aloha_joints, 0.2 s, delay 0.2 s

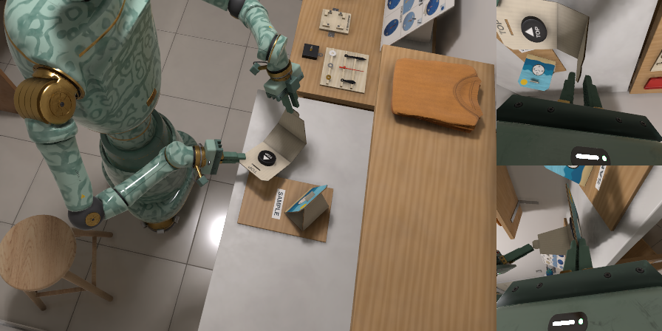R joints 27 36 -68 111 -27 -45 -18, 474 -60 861, 85 44 -28, -9 -40 -91, 2. L joints 63 23 -52 97 80 -113 -111, 575 98 987, 43 -15 -89, 36 93 1, 16. Torso joints 338. Base. Camera 661 -557 2029, -12 38 -92, 94 35 2
[1.101, 0.400, -0.900, 1.700, 1.402, -1.964, -1.939, 0.15, 0.469, 0.634, -1.181, 1.933, -0.469, -0.791, -0.315, 0.02, 0.338, 0.000, 0.000, 0.000]

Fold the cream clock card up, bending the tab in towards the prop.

[1.081, 0.389, -0.897, 1.659, 1.362, -1.905, -2.001, 0.15, 0.468, 0.634, -1.180, 1.932, -0.474, -0.790, -0.313, 0.03, 0.338, 0.000, 0.000, 0.000]
